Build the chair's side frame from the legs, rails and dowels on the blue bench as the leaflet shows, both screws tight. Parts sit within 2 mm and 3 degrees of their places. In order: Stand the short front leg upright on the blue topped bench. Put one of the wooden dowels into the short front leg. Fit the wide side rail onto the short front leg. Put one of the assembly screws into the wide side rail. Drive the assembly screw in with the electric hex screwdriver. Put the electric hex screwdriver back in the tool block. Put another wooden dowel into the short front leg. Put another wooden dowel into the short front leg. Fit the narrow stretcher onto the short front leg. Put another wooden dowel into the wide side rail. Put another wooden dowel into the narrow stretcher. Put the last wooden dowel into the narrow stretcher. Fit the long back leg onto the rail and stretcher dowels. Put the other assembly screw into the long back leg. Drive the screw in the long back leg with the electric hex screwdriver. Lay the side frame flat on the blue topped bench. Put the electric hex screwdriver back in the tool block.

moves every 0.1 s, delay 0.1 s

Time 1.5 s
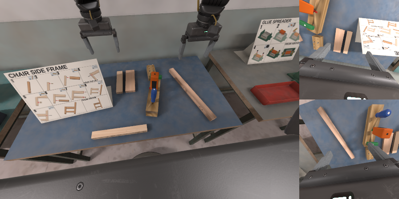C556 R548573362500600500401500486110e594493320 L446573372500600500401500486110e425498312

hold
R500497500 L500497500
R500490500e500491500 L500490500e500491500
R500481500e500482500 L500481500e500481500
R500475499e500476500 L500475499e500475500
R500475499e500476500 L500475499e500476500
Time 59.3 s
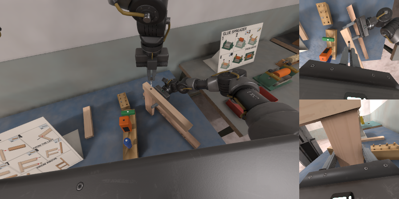C556 R495631337422500438438500578069e589585334 L501583337500600500600500503007e447493308

L499506500
L498510500
L499512501
L499515501
L499516500
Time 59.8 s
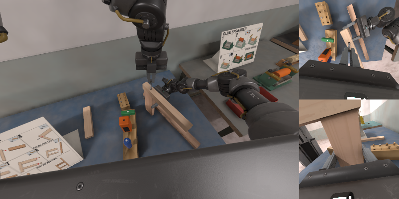C556 R496631337422500438438500578069e589585334 L501587337500600500600500503007e447495309

L499517500
L500518500
L500516500e503507504
L500511500
L500506500
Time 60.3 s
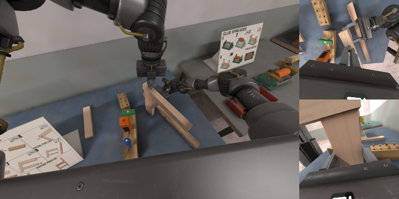C556 R496631337422500438438500578069e589585334 L501595337500600500600500503007e448500312

hold
hold
hold
L499500501500500500513
hold
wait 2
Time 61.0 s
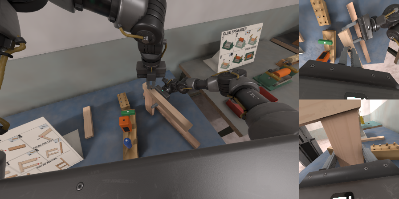C556 R496631337422500438438500578069e589585334 L501596337500600500600500503019e448500312

L500500500
hold
L500498500
L499493500
L495486495500500500540
L488478485500499500540
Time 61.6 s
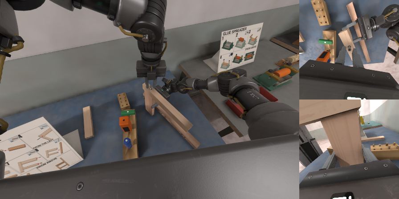C556 R495631337422500438438500578069e589585334 L500595337500600500600500503020e448500312

L477478471500498500540
L466487458500497500540
L459501450500496500500e456488492
L457514448500496500500e460495495
L459524450499496500500
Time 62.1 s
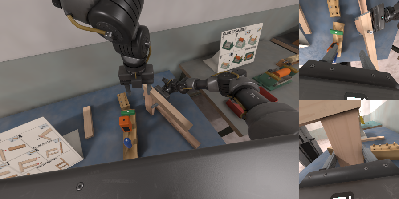C556 R496631337422500438438500578069e589585334 L486589319500600501600500508067e433492308

L463532454499496500500
L470532463
L481525476499498501500
L491514488
L497506495
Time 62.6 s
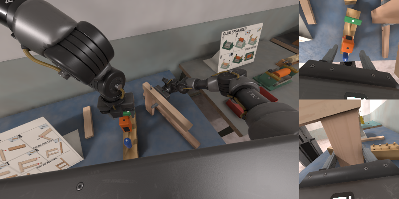C556 R496631337422500438438501578069e589585334 L472602301500600501599500513067e422497310

hold
hold
hold
L499508500
L499517499501500500500
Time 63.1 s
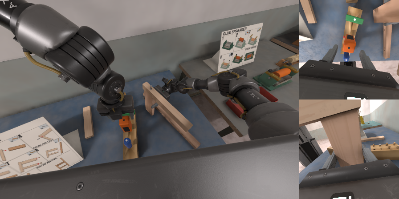C556 R496631337422500438438500578069e589585334 L471603300500600500599500513067e422498311

L499527498
L500533499e513526516
L500537500e513531517
L500536500e510533517
L499530500e506529514
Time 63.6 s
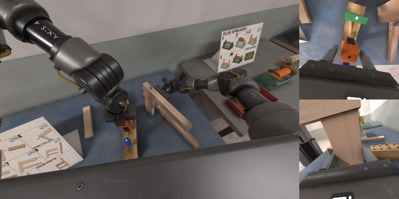C556 R495631337422500438438500578069e589585334 L471618299500600501599500513067e427508318

L499522500e505521509
L500512500e503511505
Le501504502
hold
L500500500500500500460
L499500500500500500460
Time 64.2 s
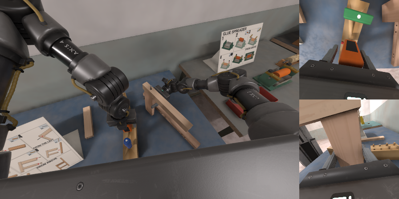C556 R495631337422500438438500578069e589585334 L471626299500600501599500513067e430518322

L499500501500500500460
L500500501500500500460
L500500500500500500460
L499500500500500500490
L499500500500500500490
L499500500500500500490
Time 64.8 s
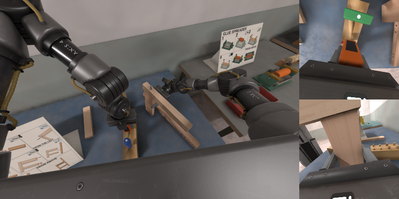C556 R495631337422500438438500578069e589585334 L471626299500600501599500513042e429518322

hold
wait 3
L500496500
L500490500
L499478500
L499467501
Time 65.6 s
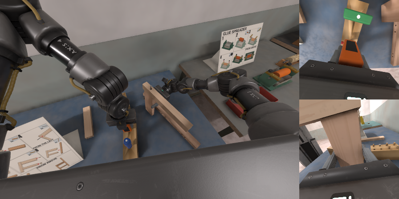C556 R496631337422500438438500578069e589585334 L471625299500600501599500513042e429517321

L500459501500499500500e490459480
L502456503500498500500
L508451510500494500500
L514446518499490500500
L519442524499487500500
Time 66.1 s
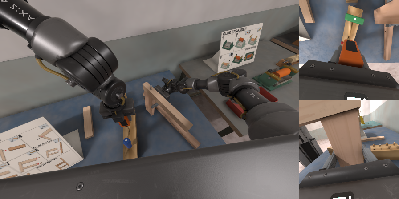C556 R496631337422500438438500578069e589585334 L472605301500600501599500517042e424499312

L522441529500485500500e501467474
L525441533500483500500e509470476
L527443534500483500500e517475479
L529445537500484499500e524479482
L529447539500484500500
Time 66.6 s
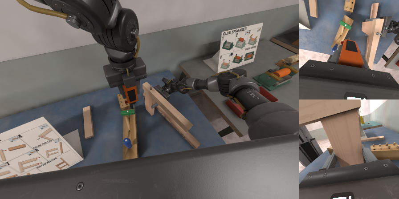C556 R496631337422500438438500578069e589585334 L483576315499600500591501542042e426483300

L530452540500484500500
L532458540500484500500
L527473534501488500500
L519488526501492500500
L509499514501496500500
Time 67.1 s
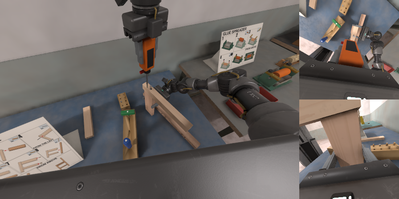C556 R495631337422500438438500578069e589585334 L498554334500600499577501564042e446478294

L502503505
hold
hold
hold
hold
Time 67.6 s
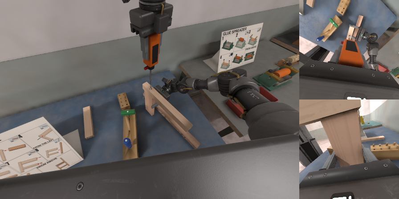C556 R496631337422500438438500578069e589585334 L501554337500600500574500567042e450480295

hold
hold
L500504501
L502509501501499500500
L502510501
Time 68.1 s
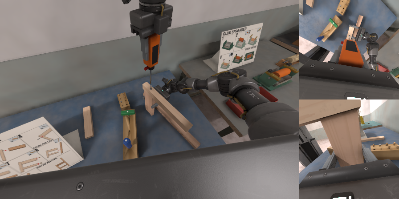C556 R496631337422500438438500578069e589585334 L501556338500600500574500567042e450480295

L500507501
L499504500
L499503499
hold
L500502501
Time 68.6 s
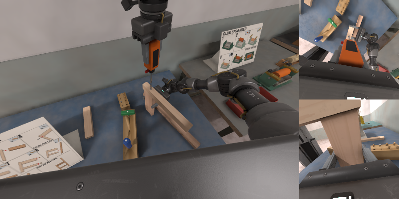C556 R496631337422500438438500578069e589585334 L501559337500600500574500567042e450482297

hold
hold
hold
hold
hold
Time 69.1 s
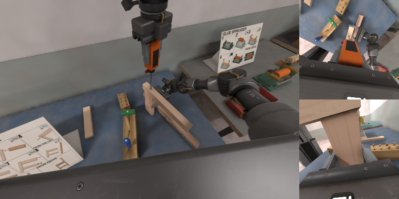C556 R496631337422500438438500578069e589585334 L501559338500600500574500567042e450482297

hold
L499500500
L499501500
L499502500
hold
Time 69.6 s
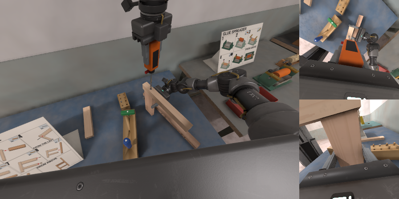C556 R496631337422500438438500578069e589585334 L501559338500600500574500567042e449482298

hold
hold
hold
L499502501500501500500
hold
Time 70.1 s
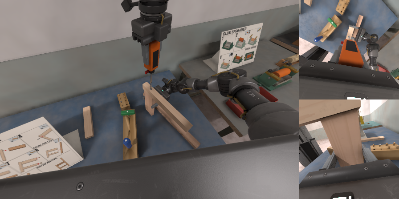C556 R495631337421500438438500579069e589585334 L501559338500600500574500568042e449482298

R500502501499500499500 L499502502
L501502501
L501502500
L499502500500500500500
L498502500500499500500
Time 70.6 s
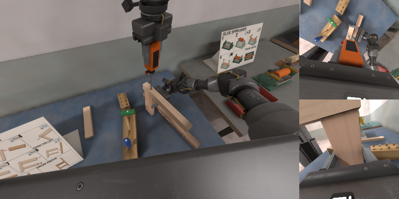C556 R496631337421499438438500579069e589586334 L501560338500600500574500568042e449482298

L498502501500498500500
L499502501500498500500
L499502501500498500500
L499502501500498500500
L499502501500497500500
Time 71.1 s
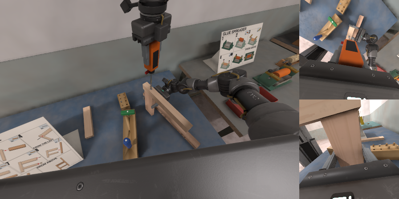C556 R496631337421499438438500579069e589586334 L501560337500600500571500571042e448482298

hold
hold
L500502501
L500502500
hold
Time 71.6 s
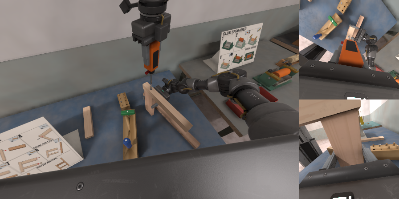C556 R496631337421499438438500579069e589586334 L501560337501600500569499573042e448483299

L498502501
hold
L497502502
L498502502500501501500
L499503502
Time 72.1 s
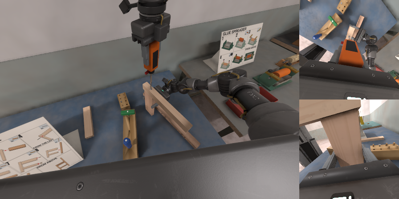C556 R496631337421500438438500579069e589586334 L501560338501600500569499573042e448483299

hold
L500502503
hold
L500502503
hold
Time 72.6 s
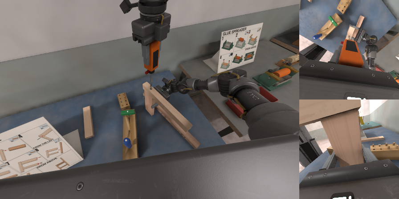C556 R496631337421499438438500579069e589586334 L501560338500600500569500572042e449483299

R500502500 L500502502
L501502501
L501502500
hold
L501502499
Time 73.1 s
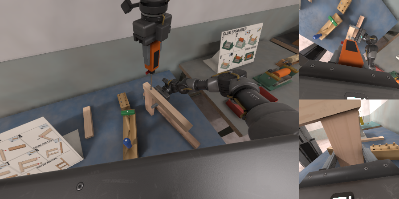C556 R496631337421499439439500579069e589586334 L502560338500600500569500573042e450483299

L500502499
L499502500
L499502500
L499502500
L498502500
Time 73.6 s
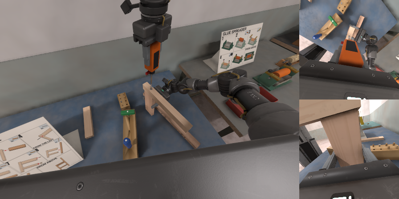C556 R496631337421499439439500579069e590586334 L501560337500600500569500573042e449483299

L498502500
L498502500
L498502500
L497502500
L497502501
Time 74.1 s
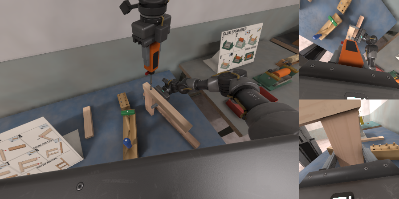C556 R495631337421500439439500579069e590586334 L501560337501600501569499573042e448483299

hold
L498503502
L498503502
hold
L498502502
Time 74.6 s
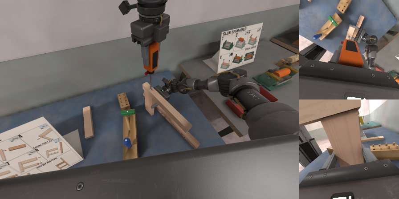C556 R495631337421500439439500579069e589585334 L500560337501600500569499573042e447483299

L498502503
L499503503
hold
L500503503
L499502502
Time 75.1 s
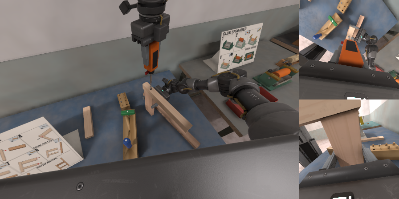C556 R495631337421500439439500579069e589586334 L501560338501600499569500573042e448483299

hold
L498502501
L498502501
L499502501
hold
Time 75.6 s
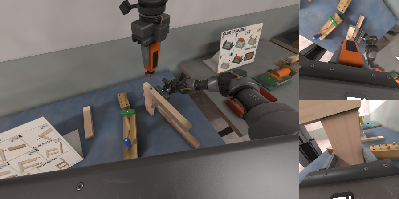C556 R495631337421500439439500579069e590586334 L501560338501600500569500573042e448483299

L499503501500501500500
L499503501
L499504501500501499500
L500504500500501499500
L500505500499501499500
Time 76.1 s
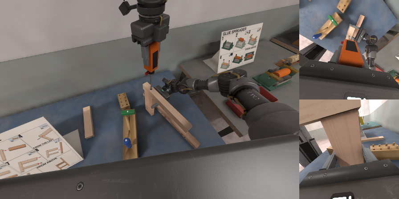C556 R496631337421499439439500579069e590586334 L501561338502600499568499573042e447484300

hold
L501506501
hold
L500505500500502501500
hold
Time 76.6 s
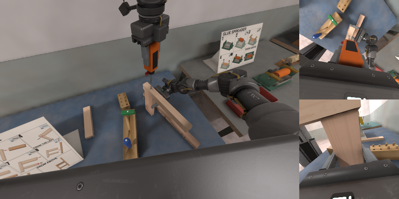C556 R496631337421499439439500579069e590586334 L501561338502600499568499573042e447484300

L500504501500501501500
L499504501500501501500
L499505501
hold
L499505501
